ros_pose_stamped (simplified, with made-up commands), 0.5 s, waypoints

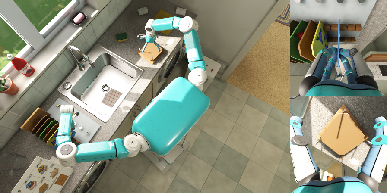R 528 -384 128, 0 3 -100, 7 -100 -3, 126, tips 0 -93 110, 92 0 111, 0 92 111, -92 0 110. L 447 499 161, -8 49 -87, -58 -73 -36, 3, tips 0 8 122, 8 0 123, 0 -8 123, -8 0 123. Base. Camera -115 295 1438, 26 -24 -93, -72 -69 -3
right_pose: {position: {x: 0.5284, y: -0.3839, z: 0.1283}, orientation: {x: -0.999, y: -0.035, z: -0.002, w: 0.017}}
right_gripper: {position: 0.1261}
right_thumb: {thumb_x: 0.0000, thumb_y: -0.0928, thumb_z: 0.1098}
right_index: {index_x: 0.0917, index_y: 0.0000, index_z: 0.1108}
right_middle: {middle_x: 0.0000, middle_y: 0.0918, middle_z: 0.1107}
right_ring: {ring_x: -0.0925, ring_y: 0.0000, ring_z: 0.1103}
left_pose: {position: {x: 0.4474, y: 0.4989, z: 0.1614}, orientation: {x: -0.924, y: 0.286, z: 0.114, w: 0.229}}
left_gripper: {position: 0.0031}
left_thumb: {thumb_x: 0.0000, thumb_y: 0.0081, thumb_z: 0.1224}
left_index: {index_x: 0.0082, index_y: 0.0000, index_z: 0.1229}
left_middle: {middle_x: 0.0000, middle_y: -0.0084, middle_z: 0.1225}
left_ring: {ring_x: -0.0080, ring_y: 0.0000, ring_z: 0.1229}
base: {forward: 0.0000, left: 0.0000, turn_left: 0.000}

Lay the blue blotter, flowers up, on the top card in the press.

right_pose: {position: {x: 0.4879, y: -0.2732, z: 0.1664}, orientation: {x: -0.985, y: -0.092, z: -0.031, w: 0.143}}
right_index: {index_x: 0.0925, index_y: 0.0000, index_z: 0.1102}
right_middle: {middle_x: 0.0000, middle_y: 0.0926, middle_z: 0.1100}
right_ring: {ring_x: -0.0925, ring_y: 0.0000, ring_z: 0.1106}
left_pose: {position: {x: 0.4491, y: 0.3811, z: 0.2161}, orientation: {x: -0.972, y: 0.155, z: 0.137, w: 0.111}}
left_gripper: {position: 0.0000}
left_thumb: {thumb_x: 0.0000, thumb_y: -0.0069, thumb_z: 0.1128}
left_index: {index_x: -0.0159, index_y: 0.0000, index_z: 0.1060}
left_middle: {middle_x: 0.0000, middle_y: 0.0130, middle_z: 0.1071}
left_ring: {ring_x: 0.0155, ring_y: 0.0000, ring_z: 0.1061}
